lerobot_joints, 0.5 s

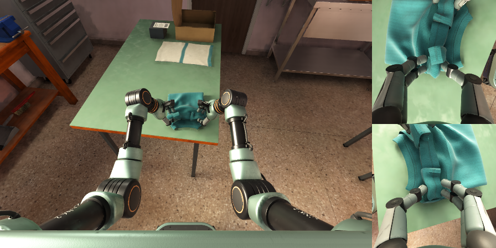R joints 23 -10 82 15 -81 9, 622 -70 45, 37 42 -83, 93 -18 32, 27, tips 0 -23 145, 12 22 147, -12 22 147. L joints 23 -10 82 15 -82 8, 622 69 46, 36 -42 -83, -93 -16 -32, 27, tips 0 23 146, 12 -22 147, -12 -22 147. Torso joints 698. Base. Head 0 54. Camera 127 0 669, 58 0 -81, 0 -100 0
{"right_j1.pos": 22.9, "right_j2.pos": -10.3, "right_j3.pos": 81.9, "right_j4.pos": 14.6, "right_j5.pos": -81.1, "right_j6.pos": 8.7, "right_grip.pos": 21, "right_thumb_x.pos": 0.0, "right_thumb_y.pos": -22.6, "right_thumb_z.pos": 145.4, "right_index_x.pos": 11.5, "right_index_y.pos": 21.6, "right_index_z.pos": 146.6, "right_middle_x.pos": -11.5, "right_middle_y.pos": 21.6, "right_middle_z.pos": 146.6, "left_j1.pos": 23.4, "left_j2.pos": -10.2, "left_j3.pos": 81.5, "left_j4.pos": 14.6, "left_j5.pos": -81.6, "left_j6.pos": 7.9, "left_grip.pos": 21, "left_thumb_x.pos": 0.0, "left_thumb_y.pos": 22.6, "left_thumb_z.pos": 145.6, "left_index_x.pos": 11.5, "left_index_y.pos": -21.5, "left_index_z.pos": 146.5, "left_middle_x.pos": -11.5, "left_middle_y.pos": -21.7, "left_middle_z.pos": 146.7, "t1.pos": 697.8, "forward.pos": 0.0, "left.pos": 0.0, "turn_left.pos": 0.0, "pan.pos": 0.1, "tilt.pos": 54.4}

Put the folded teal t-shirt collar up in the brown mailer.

{"right_j1.pos": 22.9, "right_j2.pos": -10.1, "right_j3.pos": 83.2, "right_j4.pos": 15.5, "right_j5.pos": -87.9, "right_j6.pos": 9.0, "right_grip.pos": 22, "right_thumb_x.pos": 0.0, "right_thumb_y.pos": -22.7, "right_thumb_z.pos": 145.4, "right_index_x.pos": 11.5, "right_index_y.pos": 21.8, "right_index_z.pos": 146.6, "right_middle_x.pos": -11.5, "right_middle_y.pos": 21.8, "right_middle_z.pos": 146.5, "left_j1.pos": 23.4, "left_j2.pos": -9.8, "left_j3.pos": 82.8, "left_j4.pos": 15.9, "left_j5.pos": -88.6, "left_j6.pos": 7.9, "left_grip.pos": 21, "left_thumb_x.pos": 0.0, "left_thumb_y.pos": 23.0, "left_thumb_z.pos": 145.6, "left_index_x.pos": 11.5, "left_index_y.pos": -21.9, "left_index_z.pos": 146.5, "left_middle_x.pos": -11.5, "left_middle_y.pos": -21.8, "left_middle_z.pos": 146.7, "t1.pos": 697.8, "forward.pos": -0.2, "left.pos": 0.0, "turn_left.pos": 0.0, "pan.pos": 0.0, "tilt.pos": 54.4}
